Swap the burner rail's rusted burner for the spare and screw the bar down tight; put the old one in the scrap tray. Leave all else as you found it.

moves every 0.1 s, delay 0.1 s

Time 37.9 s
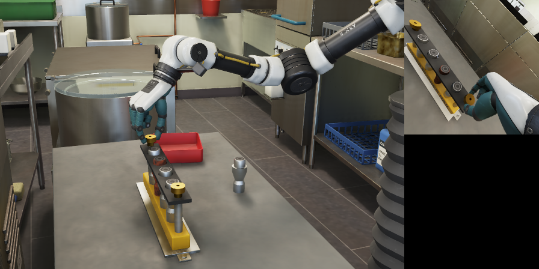C520 R470606523500600501435501424011t515528624i515565625m506543572r490540564l479539558e561571560

R501497500499461500500t502517495i503482494m500500497r500500497l501501497
R501497500499468500500t501516495m500500497r500500497
R502497500500472500500i502483495m500500497l500500498
R503496499500478501500m500500497r500500497l500500498
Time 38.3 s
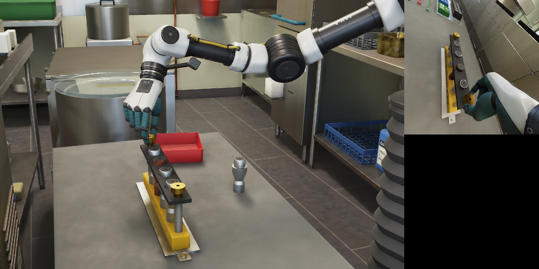C520 R470606523500600500477500403011t516528624i516564625m506543569r490540561l479540555e552560550

R503493499
R503493500500497500500m500500497r500501497l500501498
hold
Rm500500497r500501498l500501498
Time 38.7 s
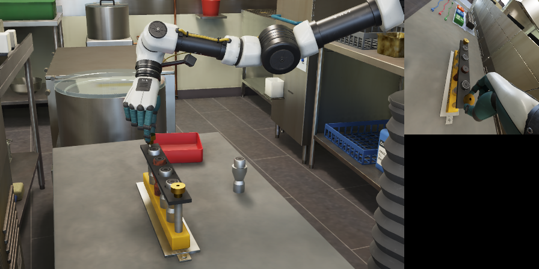C520 R470605523500600500487500401011t516528624i515564626m507544565r490541558l478541552e549556548

hold
hold
Rm500502499r500501499
hold
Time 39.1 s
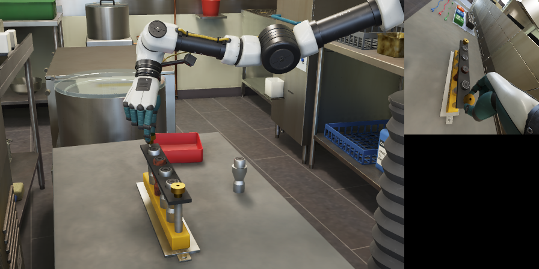C520 R470605523500600500487500401011t516528624i515564625m507544563r490541557l478541551e549556548

R503497499
Rr499502499l500501500
R503497500
hold
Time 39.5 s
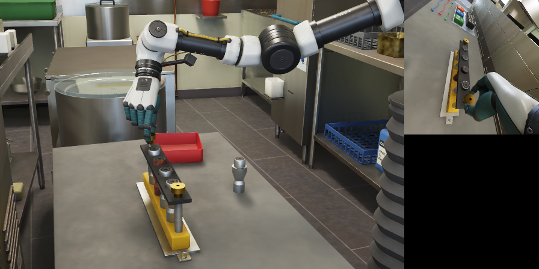C520 R470605523500600500487500401012t515528624i515564625m507545563r490543556l478542551e549556548

hold
hold
R503491500
R503485500
R505480501
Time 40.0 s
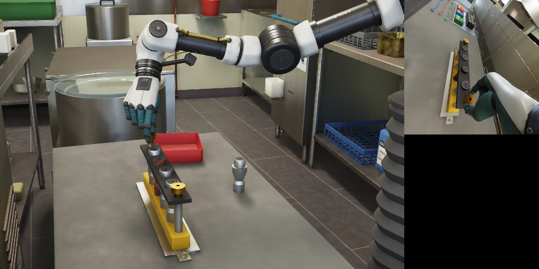C520 R470603523500600500487500401012t515528624i515564625m507545563r489543556l478542551e550556549

R509482502500502500500
R518492505500504500500
R528504507500505500500
R536518509500506500500
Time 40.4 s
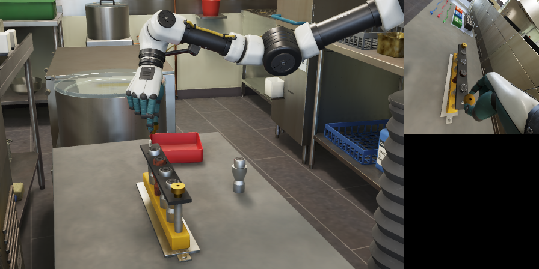C520 R474599525500600500484500401012t515528624i515564625m507545563r489543556l478542551e555563560

R539527509500507500500
R538535508499508500500
R534538507499508500500
R529543505500508500500
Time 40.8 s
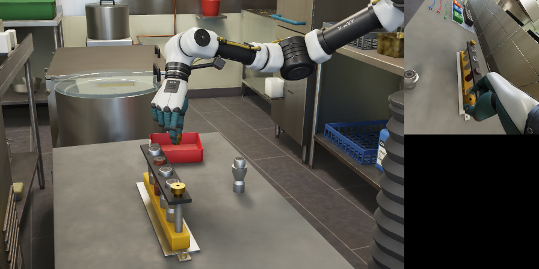C520 R489611529500600500474500404012t515528624i515564625m507545563r489543556l478542551e569567581

R523545504500508500500
R515542503500507500500
R508534502500505500500
R503523500500503500500
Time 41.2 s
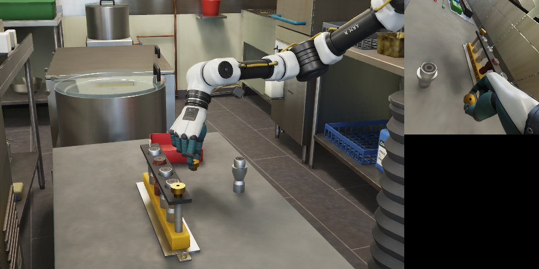C520 R497629530500600500464500407012t515528624i515564625m507545563r489543556l478542551e577573584

R502515499
R501507499
hold
hold
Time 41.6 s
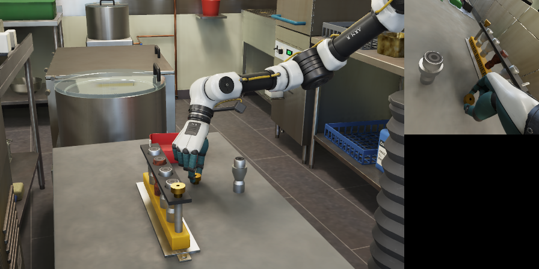C520 R497635530500600500462500407012t515528624i515564625m507545563r489543556l478542551e578576582

hold
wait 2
R500498499
hold
R500498500
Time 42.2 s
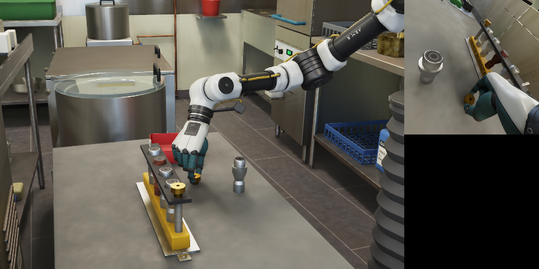C520 R497635530500600500462500407012t515528624i515564625m507545563r489543556l478542551e578576581

hold
hold
R501499499t501513496i502485495
Rt501506499i501494499
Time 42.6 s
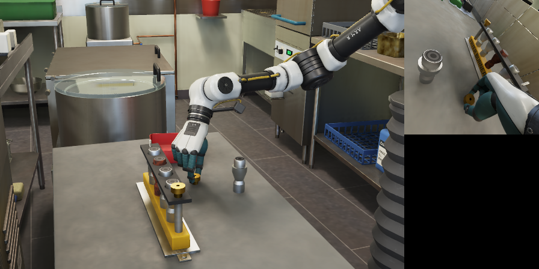C520 R497635531500600500462500407012t515528624i515564625m507545563r489543556l478542551e578576581

R501499499t500499500i500501500
Rt500498500i500503500
Rt500496500i500505500
R501497499t500491500i500510500m500498503r500498504l501498502
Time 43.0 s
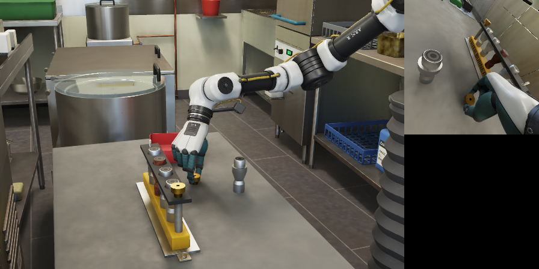C520 R497635530500600500462500407016t515525624i515567625m507545563r489543556l478542551e578576581

R501489499t500493500m500498507r500499503l500499502
R501479499500501500500t500496500i500505500m500498507r500498507l500499504
R501470498500505500500m500500506r500500504l500499503
R500464494500511500500m500500505r500499503l501498505
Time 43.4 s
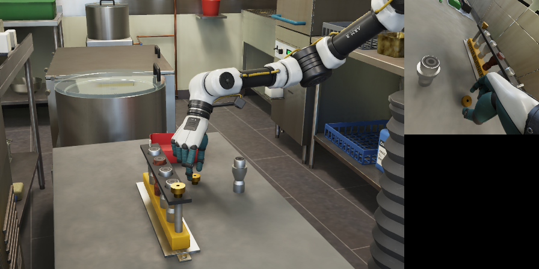C520 R497628530500600500460500408026t515519624i515575626m507543570r490541562l478541555e577572585

R500464487500516500500r500500502
R500466480500518500500r500500502l501499503
R499470474500519500500m500500501r500500502
R498473471500520500500r500500502l500500501
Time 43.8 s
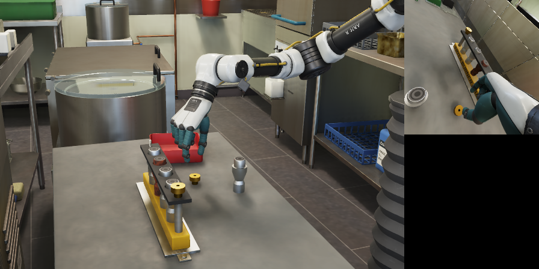C520 R496615523500600500439500421026t515519624i515575626m507543574r490541564l479539559e578571586

R498475469500520500500l500500501
R497477467500520500500r500499501
R497479467500520500500
R498480466501520500500
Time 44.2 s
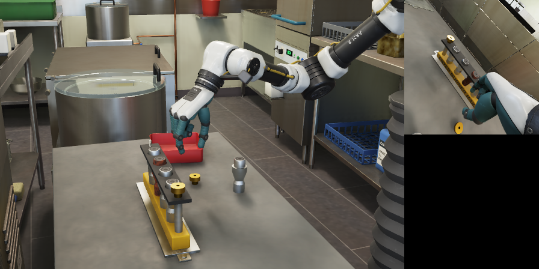C520 R495606510500600499419500441026t515519624i515575626m507543574r490540566l478539560e577584568

R498481466501519500500
R498483465500519500500
R498485465500520500500
R498485464501520500500
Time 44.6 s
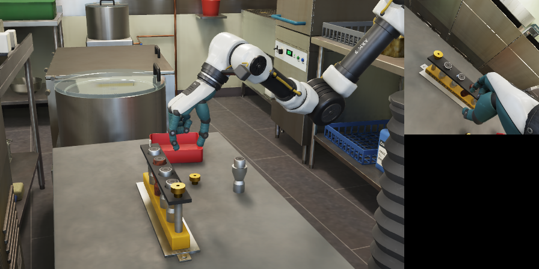C520 R494600496500600499406500466026t515519624i515575626m507543574r490540566l478539560e578590539

R498485463501519501500
R498487463501519501500
R498489464501520500500
R497490463501520500500
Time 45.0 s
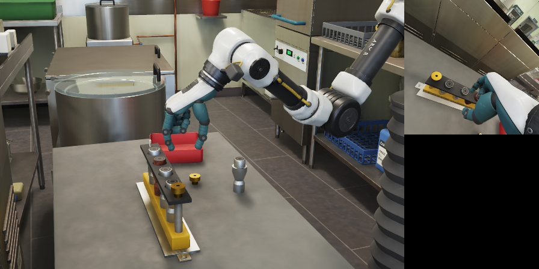C520 R493595481500600500400500493026t515519624i515575626m507543574r490540566l478539560e579586513

R497492463501519501500
R498494462500519501500
R499499462500520501500
R499504464500519500500
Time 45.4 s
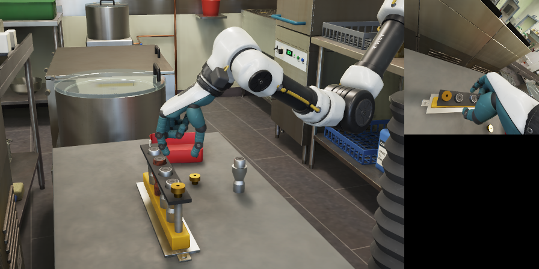C520 R492593466500600500402500521026t515519624i515575626m507543574r490540566l478539560e580577496

R499514473500517500500
R499521484500513501500
R501524493500508500500
R501519497
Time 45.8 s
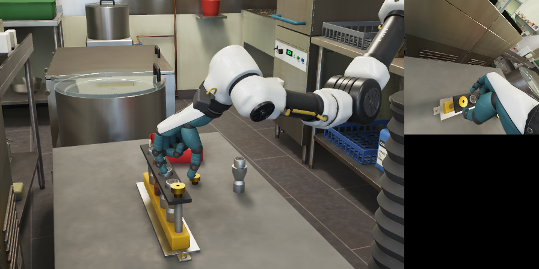C520 R491601458500600500408500539026t515519624i515575626m507543574r490540566l478539560e580572490

R501514500
R501511500
R502505500
R502501500
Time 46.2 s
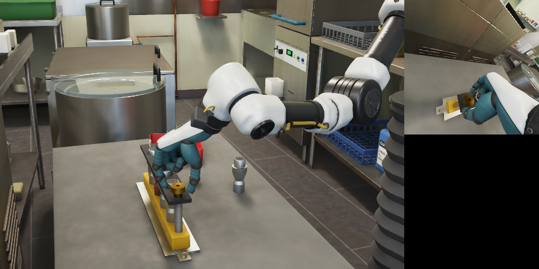C520 R491607458500600500408500539026t515519624i515575626m507543574r490540566l478539560e580573491

hold
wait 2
R502498501500498501500t500504501i500494500
R503499501500496501500
Rt500504500i500494500
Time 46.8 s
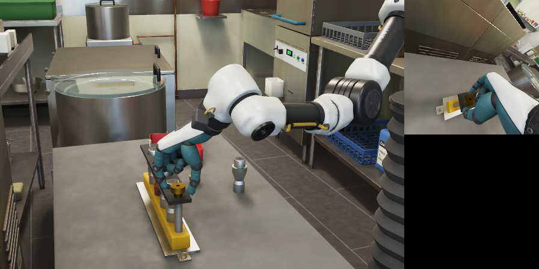C520 R491607458500600500407500538023t515521625i515572626m507543574r490540566l478539560e581574492

R502498500500498500500t500506500i500494500
Ri500494500
Rt500505500i500494500
Rt500505500i500499500
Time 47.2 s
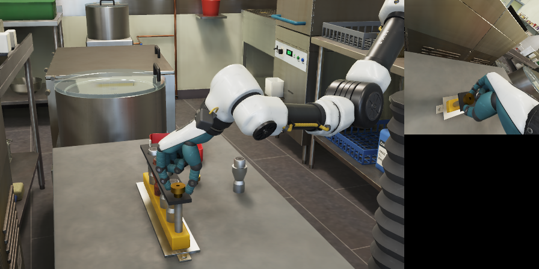C520 R491607458500600500406500535014t515526625i515567626m507543574r490540566l478539560e581575492

Rt500509498i501489497
Rt502524491i504474490m500500498r500500498l501501498
Rt504537483i507462481m500500497r500500497
Rt505539481i508459478m500500497l501501497
R501498499500497500500t505539481m500500497r500500497
